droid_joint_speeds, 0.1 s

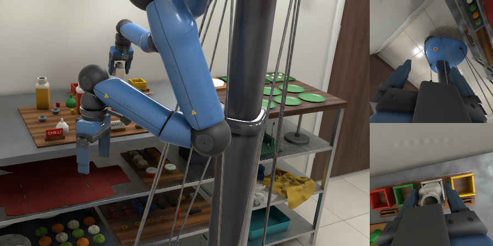R joints 39 40 53 -2 -73 5, 590 -632 96, 25 -24 -94, -68 -73 0, 66. L joints 0 -33 145 0 -112 0, 222 216 114, 0 0 -100, 0 -100 0, 94. Torso joints 753. Base. Camera -330 1157 673, 29 -88 -38, -94 -34 7

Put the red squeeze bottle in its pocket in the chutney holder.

[-0.12, -0.27, 1.05, -0.06, -0.72, 0.09, 0.30, 0.01, 0.00, 0.00, 0.00, 0.00, -0.01, 0.00, -0.001, 0.000, 0.000, 0.00]
